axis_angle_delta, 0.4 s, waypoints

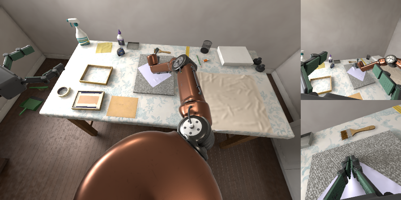R 755 -680 41, 50 -55 -67, -74 -67 0, 2. L 585 8 577, 37 -92 -14, -92 -36 -13, 138. Camera 50 -42 916, 39 -32 -86, -64 -77 0

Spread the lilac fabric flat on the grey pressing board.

right position: -0.1 0.0 -0.3; rotation: -0.89 0.10 -0.45 0.2; gripper: 4.0
left position: 0.0 0.0 0.0
